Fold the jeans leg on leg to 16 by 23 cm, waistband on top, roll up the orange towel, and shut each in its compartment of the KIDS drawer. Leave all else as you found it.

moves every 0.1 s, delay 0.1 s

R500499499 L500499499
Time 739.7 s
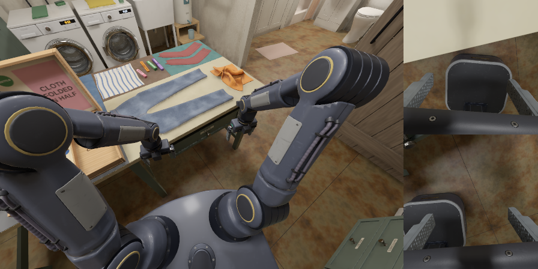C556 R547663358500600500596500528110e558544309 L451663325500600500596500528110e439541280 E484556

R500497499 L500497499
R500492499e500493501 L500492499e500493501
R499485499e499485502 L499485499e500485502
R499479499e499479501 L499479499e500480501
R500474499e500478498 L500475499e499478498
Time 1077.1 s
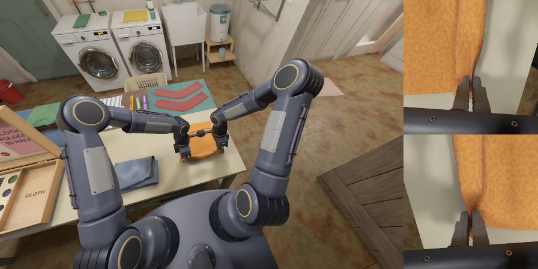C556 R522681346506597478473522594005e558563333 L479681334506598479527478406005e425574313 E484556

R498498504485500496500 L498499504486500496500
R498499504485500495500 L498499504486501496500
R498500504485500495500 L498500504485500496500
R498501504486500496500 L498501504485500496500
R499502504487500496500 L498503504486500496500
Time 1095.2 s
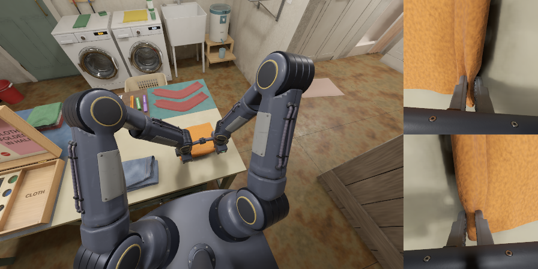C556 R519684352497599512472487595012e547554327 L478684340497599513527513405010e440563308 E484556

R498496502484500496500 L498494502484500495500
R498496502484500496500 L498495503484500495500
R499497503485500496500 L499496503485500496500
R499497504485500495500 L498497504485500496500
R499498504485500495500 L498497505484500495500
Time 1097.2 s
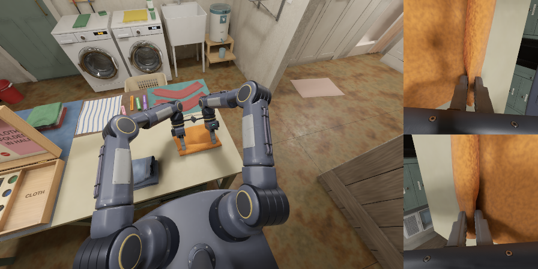C556 R516683360519574435479568571011e544590351 L474683350519574436520433428010e430605325 E484556

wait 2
R499498499504500501500 L500499499502500501500
R499497499507500502500 L500499500506500502500
R499497500511500503500 L500498500510500503500
R499497500514500503500 L500497500513500504500
R498497501516500504500 L500498500515500505500
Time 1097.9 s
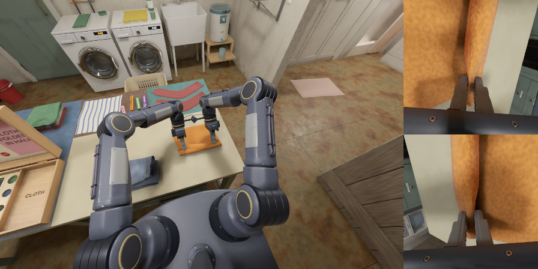C556 R516683360516582444477558578011e546585348 L475683350516581444522442422010e429600324 E484556

R498498501516500505500 L500499500516500505500
R499499501516500505500 L500500501516500504500
R499499500515500504500 L499499501515500504500
R500500500512500503500 L499499500513500504500
R500500500509500502500 L500500500510500503500
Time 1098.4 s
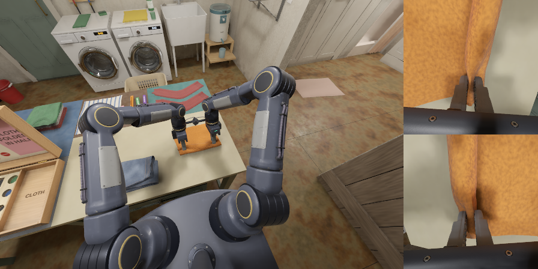C556 R515682361509595470474532591011e551572341 L475682351509595469526467409009e426586319 E484556

R500500500505500501500
hold
hold
R500499499500500500505
R500499500501500501527 L499499499501500500529
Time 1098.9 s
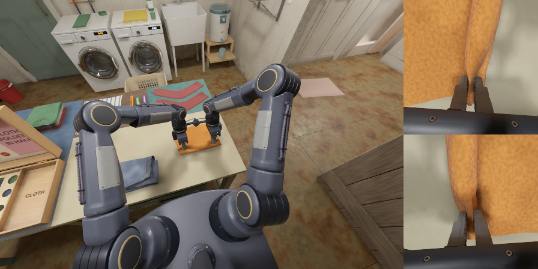C556 R515682361508597476473526593011e552569339 L475683351507596474527473407009e427582318 E484556

R499499503505500502500 L498499502506500501500
R497499506510501503500 L497499506511500503500
R497499507512501504500 L498499508513500504500e503488495
R497499507511500504500 L497499508512500503500
R498499505507500503500 L498499505508500502500
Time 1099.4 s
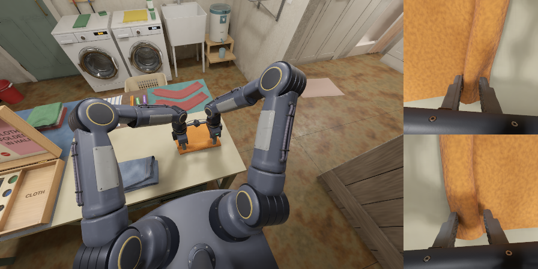C556 R515683364503599489473511596038e553566337 L474683354503599489527489405032e427578316 E484556

R499499501503500501500
hold
hold
hold
R499496499501500500500 L500497499501499500500
R498492499503500500500 L500493499503499501500
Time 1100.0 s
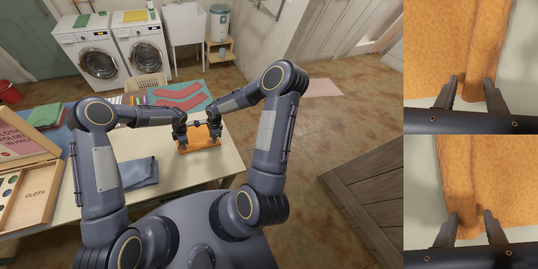C556 R514682365501600493473507596038e553565336 L473682355502600494528493404038e428576315 E484556

R497489498506499501500 L501490498506500502500
R498489497509499502500 L501489496508500502500
R501491495512500503500 L501490494511500503500
R502493493514500504500 L502492492514500504500
R502495492515500504500 L503495490515500505500
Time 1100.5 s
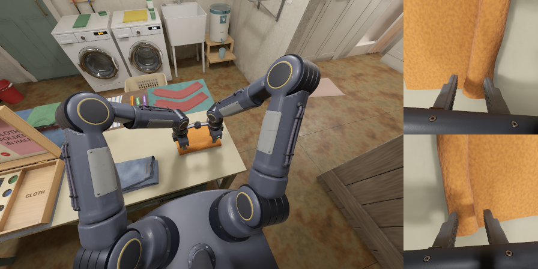C556 R514678364498600509472491596038e552558330 L474678354498600508528509404038e431568310 E484556

R502497491514500504500e482483483 L503498490514500504500
R501499492511500503500e476487486 L502500492511500503500
R501501492508500502500e475491490 L501500493508500502500
R502504488e502501501 L501500494507500502500
R502503491505500501500e534511510 L501501494507500502500
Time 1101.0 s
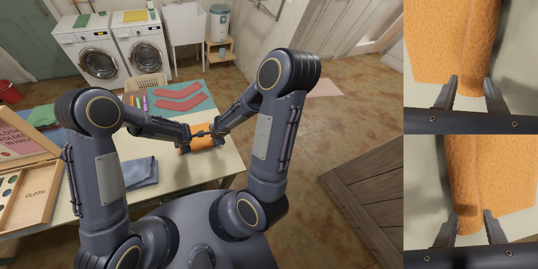C556 R515677360492595529473470591038e543549321 L475677350492595529527530409038e444558304 E484556

R503500498508500502500e538513510 L502502494507500503500
R501499499509500503500 L502502494506500502500
R499499497506500503500e510505504 L501501495504500501500
L499500497
R499499500501500500500 L499500498501500500500
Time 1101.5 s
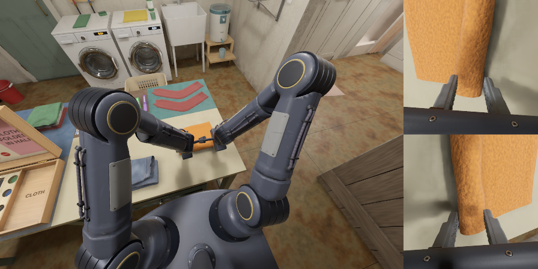C556 R516678358488591539474460588038e555554325 L476678348489592539526540412038e454556300 E484556

hold
hold
R499502499 L499501500
R499505500 L499503500
R499508501 L500506500
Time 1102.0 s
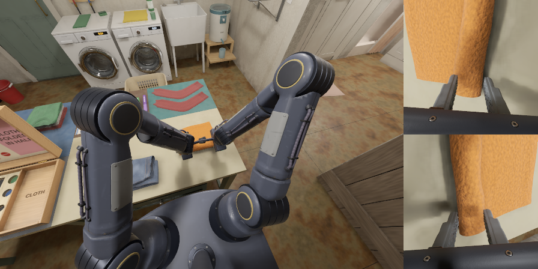C556 R515679359489591539474459588038e555554326 L476679348489591539526541412038e455556300 E484556

R499509501 L500508499500500501500
R499510500 L499510500
R499509500 L499510500
R499508500 L500508500
R500505500 L500505500
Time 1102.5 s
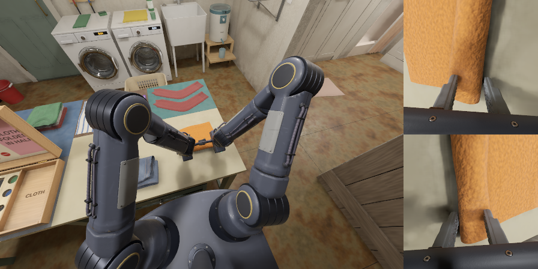C556 R515684359489591539474459588038e556559331 L476684348488591539526541412038e458559302 E484556

R500503499 L499503499
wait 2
L500499499
hold
L500500499
R499500500 L499501500
R499501500 L499501500
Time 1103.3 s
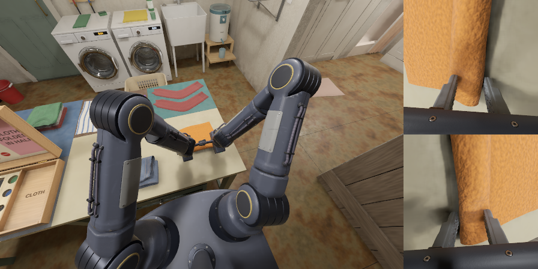C556 R515685360489591539474459588038e556561332 L476685348488591539526541412038e459560303 E484556

L499501500
R500501499
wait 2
R500500499500500500497 L500500499500500500497
R500501499 L500501499
hold
R500501499500500500496 L499501499500500500496
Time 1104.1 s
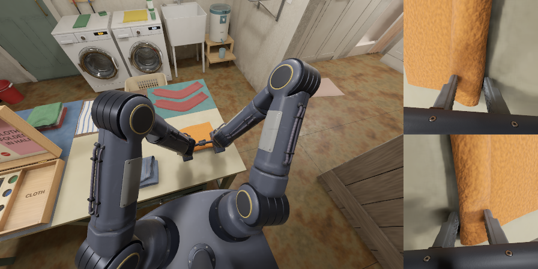C556 R515686360488591539474459588037e556562333 L476685349488591539526541412038e460560304 E484556

L499501499
R499501500500500500497 L499501499500500499497
hold
R500500500500500500497 L499501499500500500497
hold
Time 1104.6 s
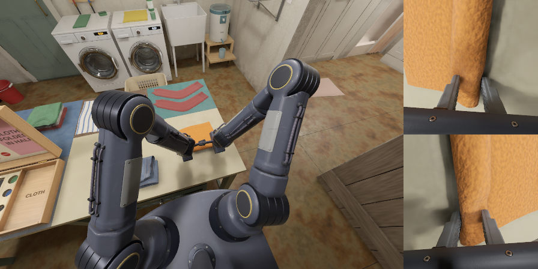C556 R515686360488591539474459588031e556562333 L476686349489591539526541412032e459561304 E484556

R500501499500500500497 L500501499500500500497
R499501499
R499501499500500500497 L499501499500500500497
hold
R500501500 L499502499500500500497
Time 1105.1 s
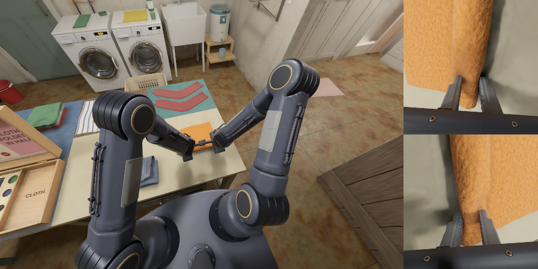C556 R515686360488591539474459588024e556562333 L476686349488591539526541412025e460561304 E484556

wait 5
R500502500
hold
R500501499500501499497
R500501499500501499496
R500501499500500500508
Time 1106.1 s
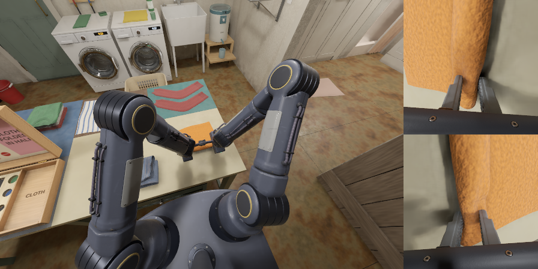C556 R515686360489591539475459588024e556563334 L476686349488591539526541413024e460561304 E484556

R500502499 L500502498
hold
R500501498500500499497
hold
R500502498500500500500 L499502498
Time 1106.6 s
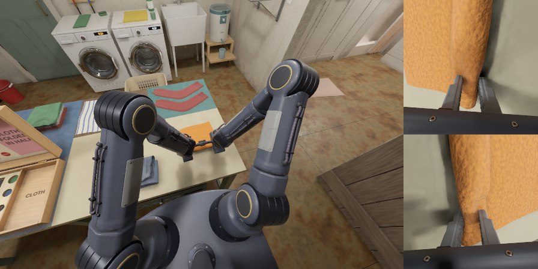C556 R515686360489591539474459588023e556563334 L476686349488591539526541413023e460561304 E484556

hold
L500502497
R501502498
L500502497499500500497
R501502497 L499502498499500500496
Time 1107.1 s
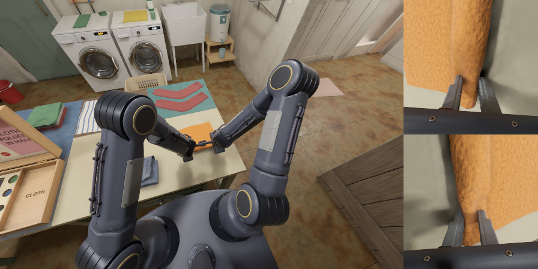C556 R515686360488591540474459587021e557563334 L476686349488591540526541413023e461561304 E484556

L499502498499500500508
hold
L499502498500500500497
hold
L499502498
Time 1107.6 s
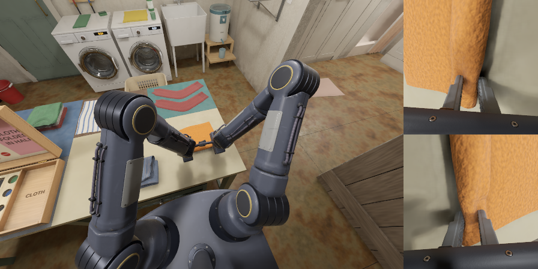C556 R515686360488591540474458587021e557563334 L476686348488591539526541413022e461561304 E484556

L499502498499500500508
L499502498499500500497
hold
hold
R500502498499500499496
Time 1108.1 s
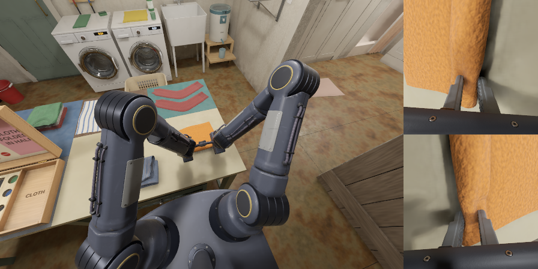C556 R515686360488591540474458587021e557563334 L476686348488591539525541412021e461561304 E484556

L498502498499500500496
R500501497
R501501498499500500496 L498502498500500500496
R500502498
R500502498499501500496 L498502499499499500496
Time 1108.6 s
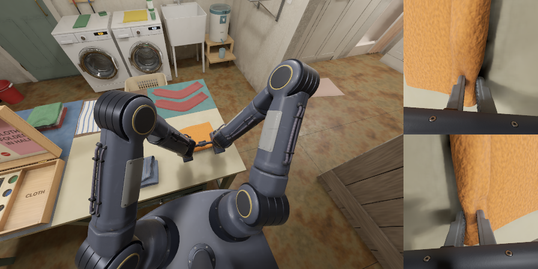C556 R515686360488591539474459587017e557563334 L476686348489591540525541412015e461561304 E484556

L498502499
R501502498500500500496 L498502498500499500496
L498502498500500500500
R500503498499500499496 L498502498499500500506
R500503498
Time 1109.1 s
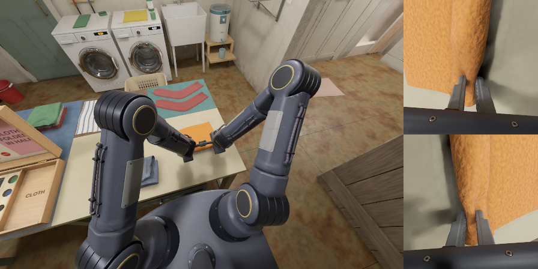C556 R515686360488591540474458587014e557563334 L476686348489591540526541413013e461560303 E484556

R500502498499501500506 L497502499500500501506
L498502499500500501500
R501503498499500500506
hold
R501503497499500499500 L498502498499500500500
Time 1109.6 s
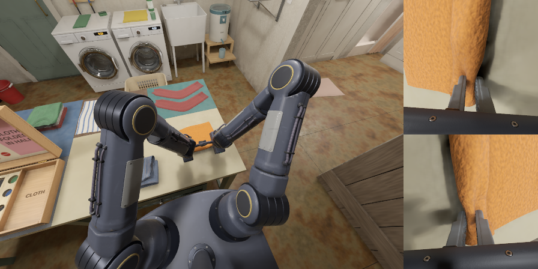C556 R515686360488591539475459588013e557563333 L476686348489591540525541412013e461560303 E484556

R502502494497500498500 L499502494497499499500
R503501489494500498500 L500501490494499499500
R504500486491500497500 L501499487491500498500
R505498486489501496500 L501498487489500497506
R504497491489501496506e473485489 L500497491489499497500
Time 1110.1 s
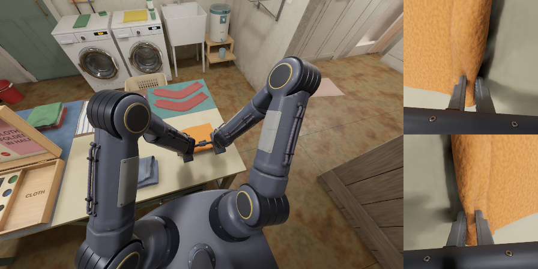C556 R516686356490594533473465590013e553559331 L477685345490594533526535410012e456560304 E484556

R501496497491500497500e483491493 L498496495490499497506
R500496500491500497506 L498496497491500497500
R500495500490500496500 L498496498490500497506
R501495499487500496506e519509506 L499494499487500497500
R500494499485500496500e518512509 L498494500484500496506
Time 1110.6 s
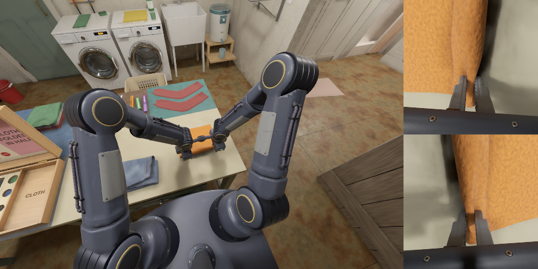C556 R517684355496599516472484595012e549555328 L477684343496599516528517405011e441563308 E484556

R499494500484500495506 L497495501484500496500
R499495501484500495500 L498495502484500495506
R499496502484500495500 L498496502484500495500
R499495503484500496506 L498496503484500495506
R498496504485500496500 L498496504485500496500
